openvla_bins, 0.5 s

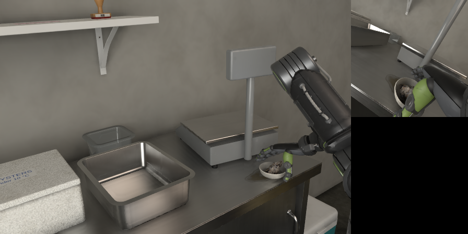R 323 173 1059, -35 90 27, -57 -43 70, 83, tips 16 -8 109, 25 107 106, 7 110 109, -11 110 105, -31 105 86. Camera 564, -4 -94 -34

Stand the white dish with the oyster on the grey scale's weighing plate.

128 129 129 128 128 128 226 128 139 132 128 115 134 127 115 132 128 114 133 130 115 135
